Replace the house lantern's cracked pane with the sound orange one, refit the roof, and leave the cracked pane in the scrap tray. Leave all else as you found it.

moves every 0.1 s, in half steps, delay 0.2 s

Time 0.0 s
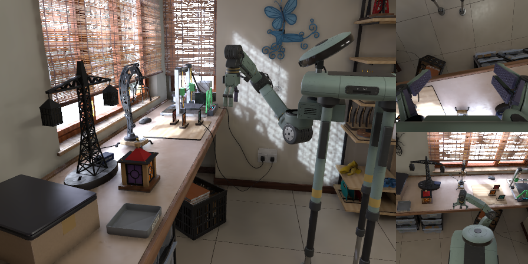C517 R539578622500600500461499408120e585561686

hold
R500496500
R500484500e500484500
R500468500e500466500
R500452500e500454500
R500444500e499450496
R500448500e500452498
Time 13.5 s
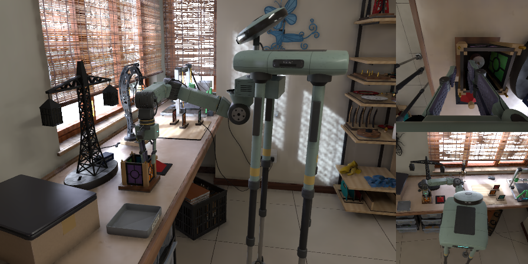C517 R446621548500600500402500521024e463562637

hold
R500500502500500500476
hold
R500500500
hold
hold
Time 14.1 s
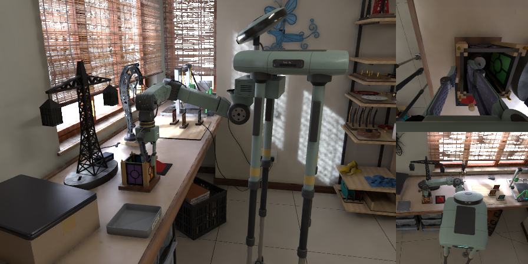C517 R446622548500600500402500521018e463562637

hold
hold
hold
hold
hold
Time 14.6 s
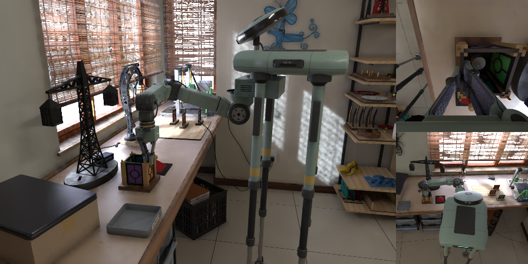C517 R446622548500600500402500521005e463562637

R500490500
R500474500
R500452500
R500436500
R500422500
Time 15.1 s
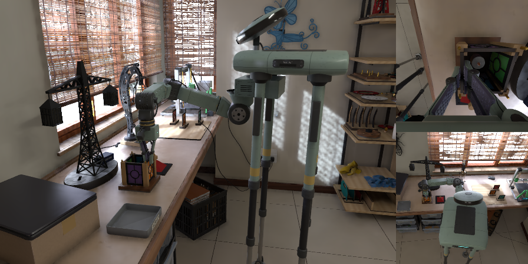C517 R446620548500600500402500521005e463561637

R500420500
R500418498
R500416498
R500426482499492504500
R499450457494478509500
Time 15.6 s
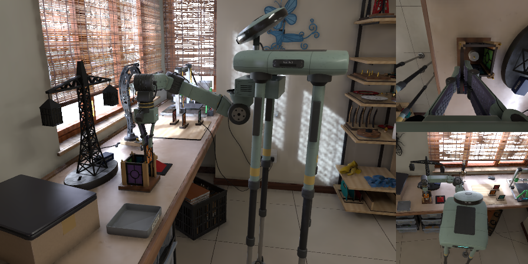C517 R446601548500600500402500521005e466553635

R499476435492466512500
R497492427491462514500
R497498425491462514500
R497500427491464514500
R498502429491464514500
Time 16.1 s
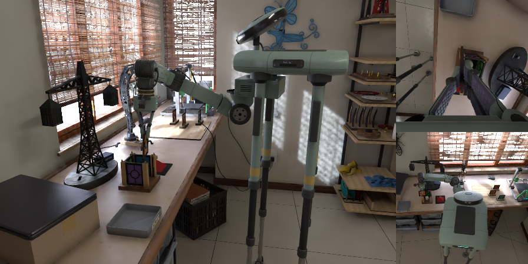C517 R446589537494600495400494501005e468549626

R498504429489464515500e494522462
R498512429489462515500e486544462
R498522433489464515500e485546468
R499534435491462514500
R499536437491462514500
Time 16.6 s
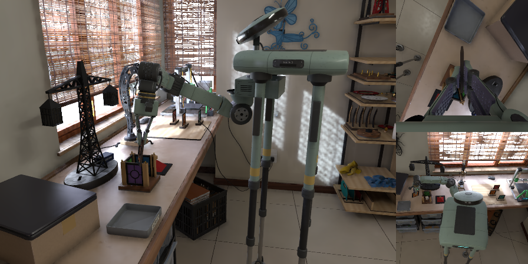C517 R445590518485597483407480470005e467555615

R499538437489462515500
R498538439489464515500
R497538437489464515500
R499538437491464514500
R499538437491462514500
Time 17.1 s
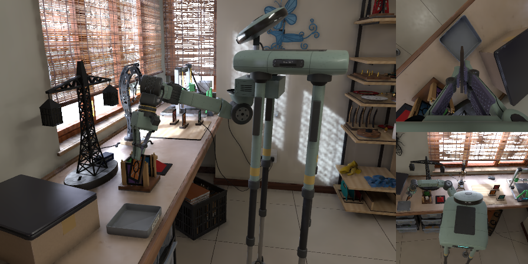C517 R445599502481593469425466443005e465563608

R500538439489462515500
R500538439489462515500
R500538439489464515500
R500538439490464512500
R498536441490464512500
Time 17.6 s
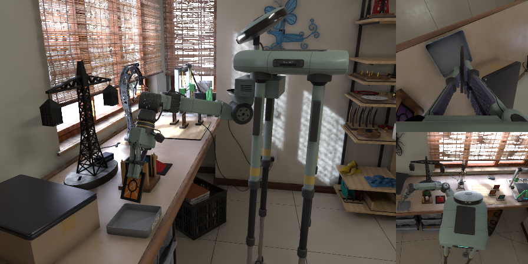C517 R445609485482588456453453426005e465572601

R499534447490468512500
R500524461492478510500
R499514476495486507500
R500506490
hold
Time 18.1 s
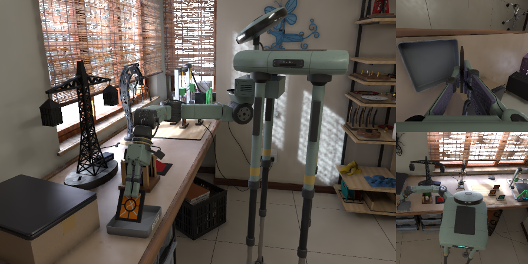C517 R444618471488583445480444420005e466581593

hold
hold
R496510519
R493522534
R492538530
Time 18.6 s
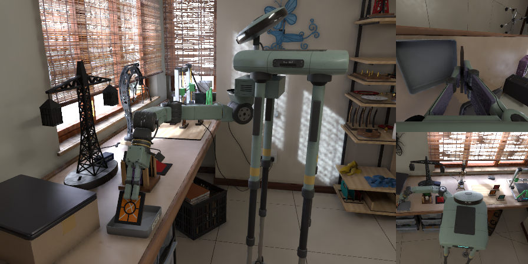C517 R444619470488582444483443420005e467581593

R497548513
R500546502
R500530500500498500529
R500514500
hold
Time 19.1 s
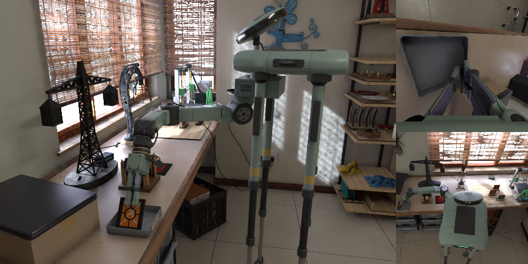C517 R443628475488582444483443420005e464586599

hold
hold
hold
R500502502
R502510508
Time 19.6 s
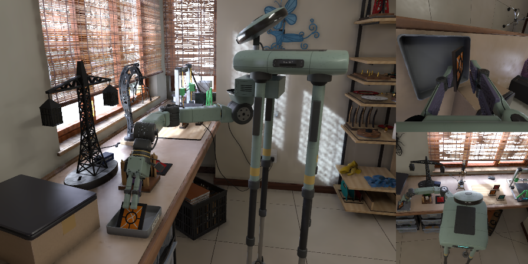C517 R443629475489582444484443420035e464587599

R503518514
R503524516
R504524518
R504524518
R504524520
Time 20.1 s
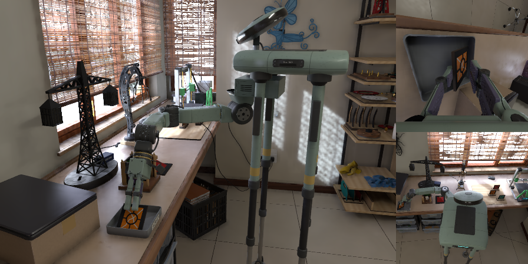C517 R444633477488582444484443420035e463588601

R504520520
R504516522
R504502522
R503492522
R503490514
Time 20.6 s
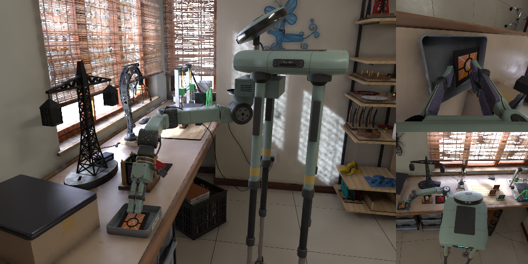C517 R445638482488582444484443420035e461591607

hold
hold
hold
R500474502
R502448510500502500500
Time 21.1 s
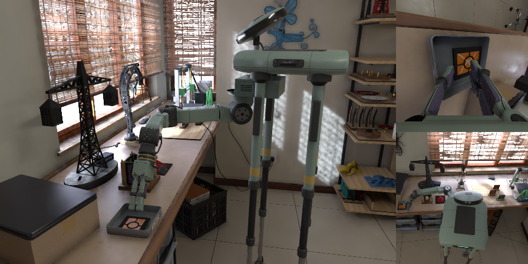C517 R445637485489582444484443420035e461590610

R505424532502506498500
R505418554503508495500e494460542
R506424578503512495500e493464565
R507436594505516495500
R509444602505518493500
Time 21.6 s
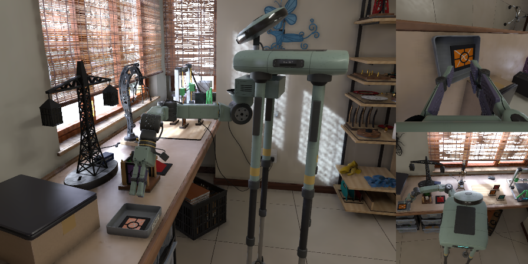C517 R446623491488582445480443420035e460583614

R511450602505518493500
R509456604505516493500
R511462610506518491500
R511476614506518491500
R512490618506518491500
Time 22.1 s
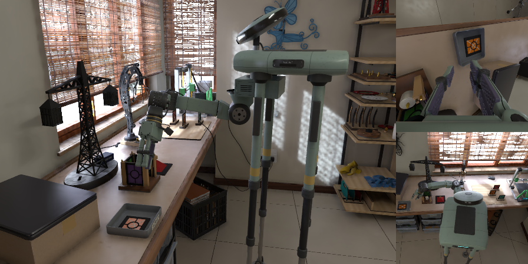C517 R449609516484585449466447422035e460575636

R510498618507518492500
R510500618507518492500
R512500618507518492500e536506597
R512502616506518491500e540514592
R510504618506518491500
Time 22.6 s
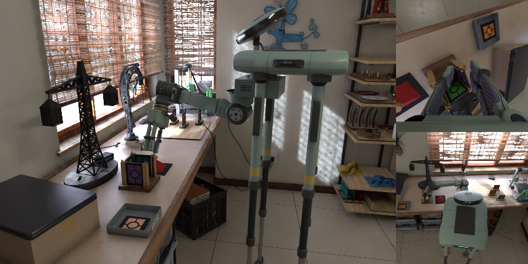C517 R451605546481588456451453427035e466572661

R510504618505518493500
R512504616505518493500
R512502616507518492500
R513504620506518491500
R512504616506516491500
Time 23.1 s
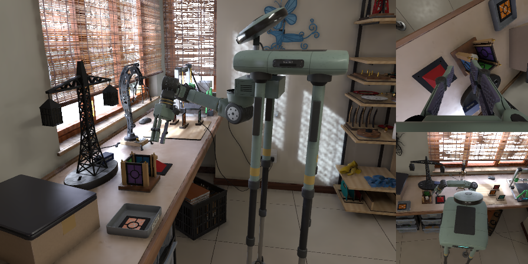C517 R454606575480590462437458435035e479575685

R511506620507518492500
R510506618505518493500
R512506618505518493500
R513504620506518491500
R512504616506518491500
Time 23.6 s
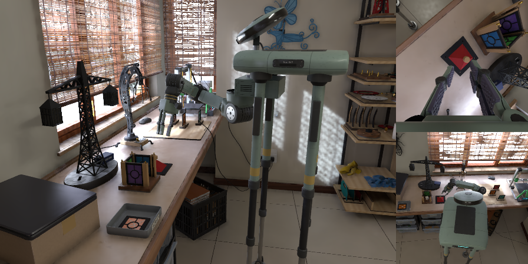C517 R457607605480593469425465444035e499580704

R510504616505518493500
R510504616505518493500
R512504618507518492500e579524525
R512504616507518492500e577512519
R512504618507518492500e592488518
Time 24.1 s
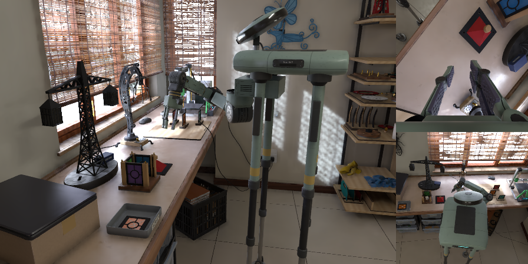C517 R460608635482595475415472455035e523586716

R513504620505518493500e592476511
R512504618505518493500e585468505
R512504616505518493500e578466500
R512502616507518492500e561472498
R512504616507518492500e552472495
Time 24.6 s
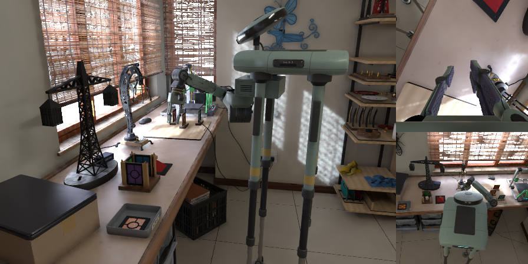C517 R464609665484597481407479468035e545584719

R512504616507518492500e547462492
R512504618507518494500e543472493
R512502616505518495500e523486495
R511504614505518493500e519476494
R512504616507518492500e516460490
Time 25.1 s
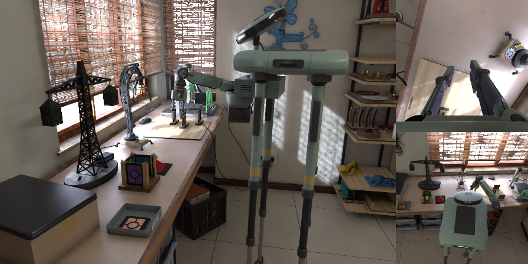C517 R467609695488599488402486483035e559577718

R512504616507518494500e507468492
R511502614507518494500
R509504614507518494500
R510504616507518492500
R511504614505516493500
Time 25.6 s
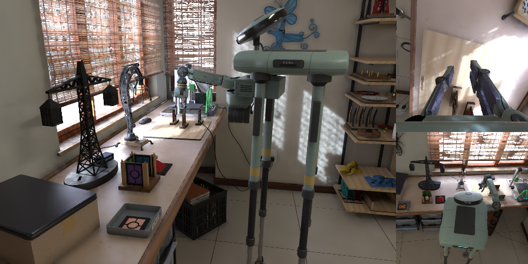C517 R470610725492599493400492498035e562571717

R509504614505516495500
R511504612507518494500
R510504606507518492500
R506502587507514494500
R502502561505508497500
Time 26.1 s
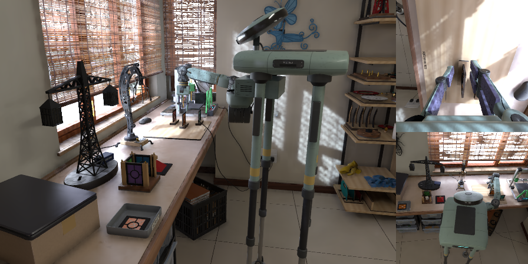C517 R473611755497600497401498513035e554570717

R500502531
R498502511502502500500
hold
hold
hold
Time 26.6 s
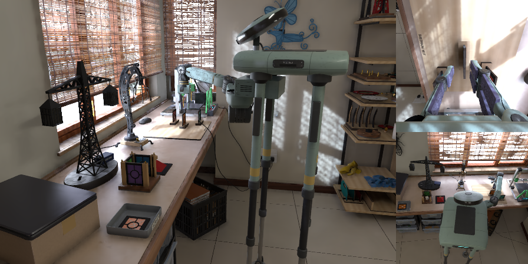C517 R475612769500600499402500521035e546569717

hold
R494516499500498500489
R490532500
R490544500
R496544501
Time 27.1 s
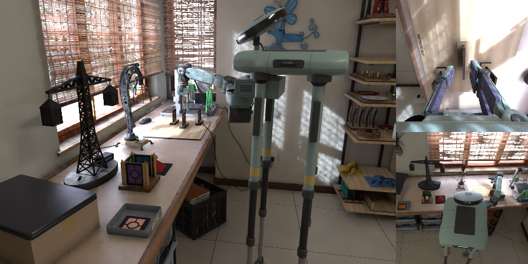C517 R474614769500600500402500520034e546570717

R500542500
R500538500
R500522500
R500510500
hold
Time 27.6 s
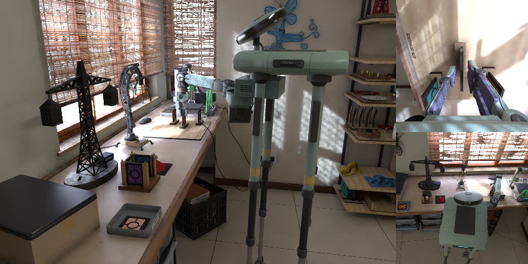C517 R473624769500600500402500520024e547575718

hold
R500500500500500500476
hold
hold
hold
hold
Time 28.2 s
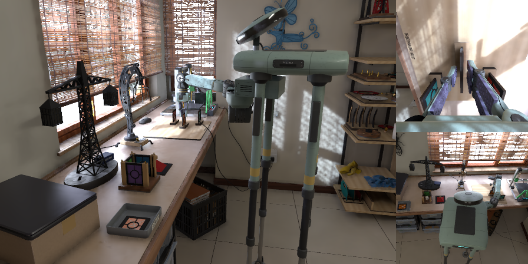C517 R473625769500600500402500520017e547576719

hold
hold
hold
R500496500
R500482500
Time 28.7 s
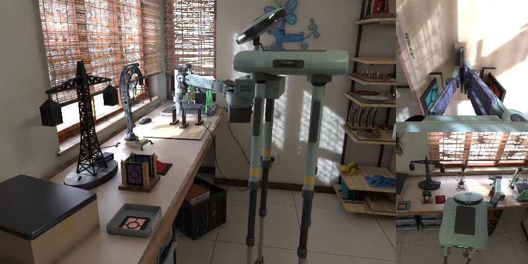C517 R473625769500600500402500520005e547576719

R500466498
R500450490
R497444474
R492452440
R489470408
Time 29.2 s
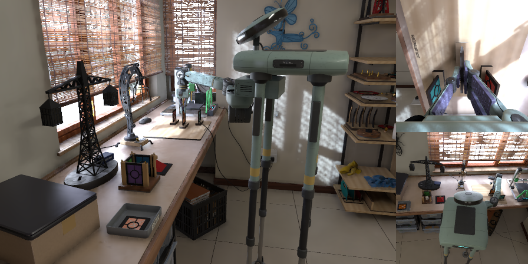C517 R473617767500600500402500520005e546573718

R487482388
R486484384
R486486384
R487486386
R486486384
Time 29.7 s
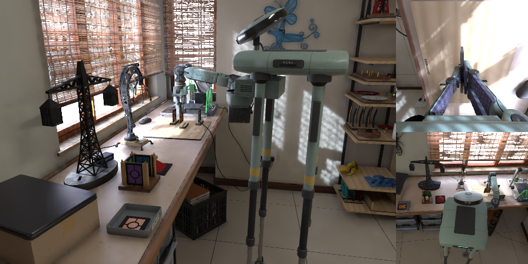C517 R470610743500600501402500520005e554568717

R487486386
R486488382
R486488384
R484486385
R484486385
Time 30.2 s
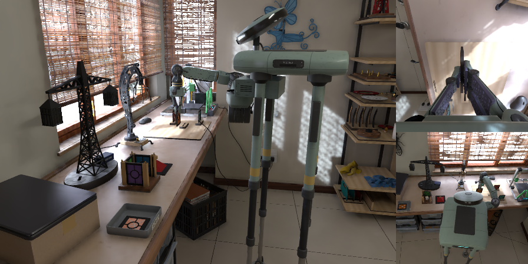C517 R466607714500600501402500520005e555564715

R484486385
R486486384
R484486383
R484486385
R484486383
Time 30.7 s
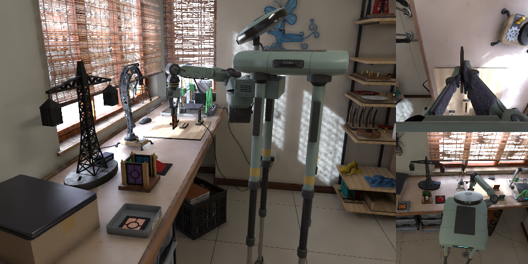C517 R463603684500600501402500520005e548558714

R487486386e430492488
R486486384e421496486
R485486387e420490478
R485486387e411498474
R487486386e409496466
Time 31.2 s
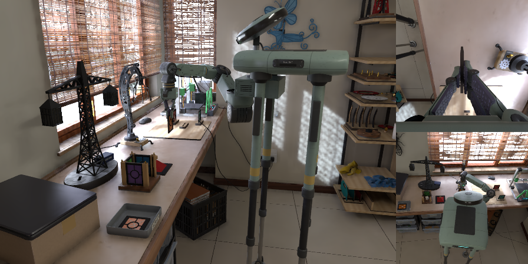C517 R459599654500600500402500520005e531553710

R487486388e408500460
R487486388e406500452
R485486389e413492443
R484486385e410492433
R487486386e414500428
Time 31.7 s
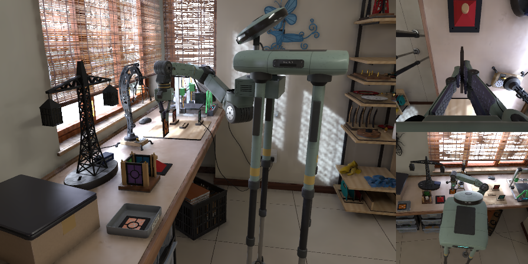C517 R455596625500600500402500520005e508551700

R486486384e420494421
R485488389e423498416
R485486389e427506413
R487488388498502500500e438500407
R487488386e451488400
